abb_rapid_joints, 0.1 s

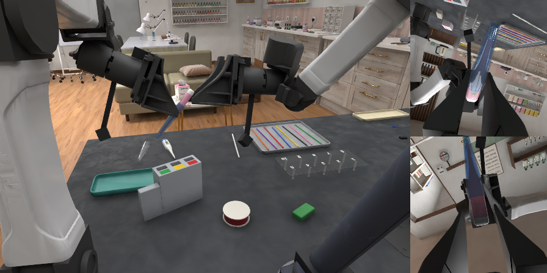R joints 32 12 131 -65 37 20, 354 57 196, 7 99 12, -98 4 19, 39. L joints 11 7 97 65 27 -69, 352 108 177, -9 -89 -45, 99 -3 -14, 22. Camera -164 184 367, 87 -24 -43, -28 -96 -3
T_ROB_R: MoveAbsJ [32.2,12.1,131.0,-64.7,36.7,20.3], vmax, fine, tool0;
T_ROB_R: g_MoveTo 39.0;
T_ROB_L: MoveAbsJ [10.9,6.9,97.5,65.0,26.9,-69.1], vmax, fine, tool0;
T_ROB_L: g_MoveTo 21.6;

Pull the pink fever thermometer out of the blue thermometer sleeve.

T_ROB_R: MoveAbsJ [34.4,13.0,129.2,-63.8,39.2,19.1], vmax, fine, tool0;
T_ROB_R: g_MoveTo 34.0;
T_ROB_L: g_MoveTo 18.1;
